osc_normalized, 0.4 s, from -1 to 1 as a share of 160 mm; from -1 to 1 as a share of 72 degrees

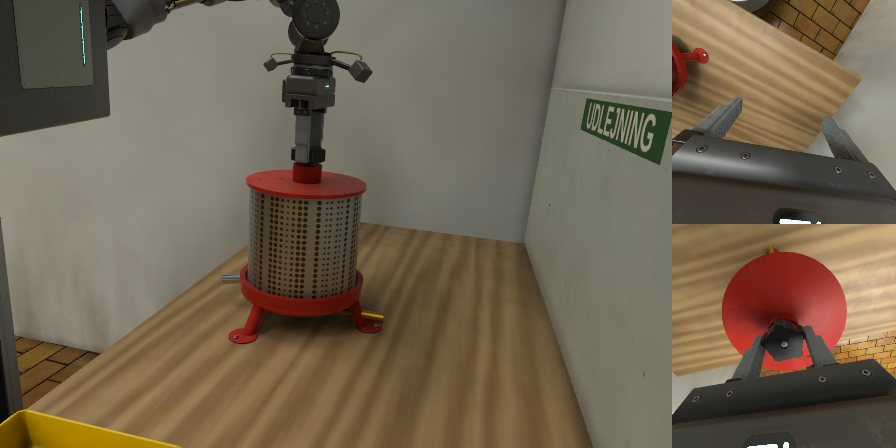R 539 -5 294, 0 0 -100, -25 -97 0, 54. L 495 396 296, 0 0 -100, 0 100 0, 110. Base. Camera 600 -858 426, -1 96 -28, 100 3 7

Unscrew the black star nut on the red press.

[0.000, -0.002, 0.008, 0.000, 0.001, 0.664, 0.20, 0.000, 0.000, 0.000, 0.000, 0.000, 0.000, -1.00, 0.000, 0.000, 0.000]
